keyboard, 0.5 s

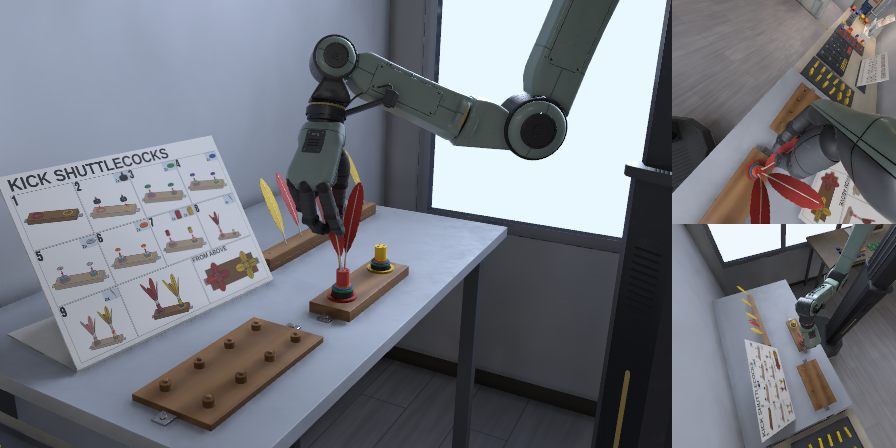R 0 339 1034, 17 96 24, -42 29 -86, 0, tips 19 48 148, 31 64 150, 4 62 149, -13 52 67. Base. Camera 1344, 0 31 95, 100 -1 0

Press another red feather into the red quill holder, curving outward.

> a5 f2 w3 i1 e9
